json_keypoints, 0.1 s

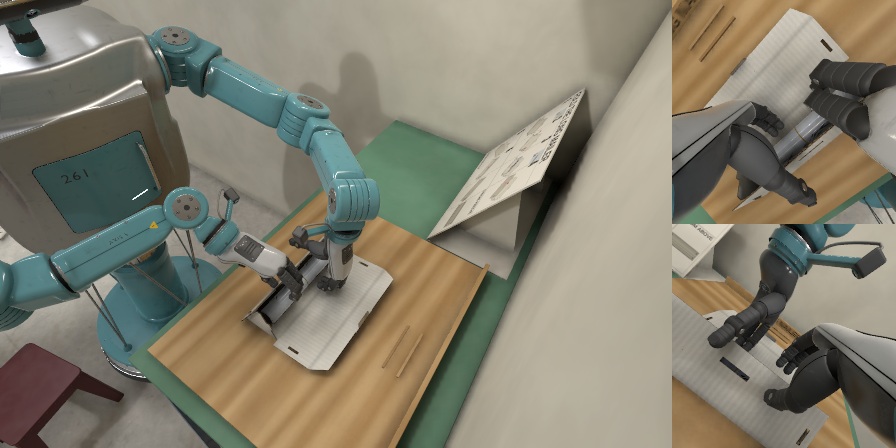R 563 136 75, 21 21 -96, 93 27 26, 35, tips 15 22 124, 21 71 126, 4 71 126. L 546 212 62, -74 -14 -66, -65 -13 75, 92, tips 15 6 125, 21 -101 122, 4 -100 125. Camera 897 -84 673, -47 49 -73, 69 72 4
{"right": {"points": [538.1, 111.0, 189.2, 537.6, 128.7, 67.4, 588.2, 143.6, 81.6], "thumb": [14.8, 21.6, 124.1], "index": [21.0, 71.4, 125.5], "middle": [4.5, 71.1, 125.8]}, "left": {"points": [634.5, 229.3, 140.8, 509.9, 204.8, 103.4, 582.3, 219.0, 19.6], "thumb": [15.1, 6.0, 124.5], "index": [21.1, -101.2, 122.3], "middle": [4.0, -100.0, 125.1]}}

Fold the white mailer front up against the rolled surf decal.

{"right": {"points": [543.0, 111.7, 185.9, 549.2, 131.2, 66.0, 586.7, 142.2, 76.5], "thumb": [14.6, 26.1, 123.6], "index": [20.9, 70.8, 125.8], "middle": [4.5, 71.0, 125.9]}, "left": {"points": [634.6, 230.1, 130.6, 508.0, 205.3, 97.4, 581.2, 220.2, 8.9], "thumb": [15.2, 6.1, 124.5], "index": [22.1, -115.0, 118.0], "middle": [4.1, -106.5, 124.3]}}
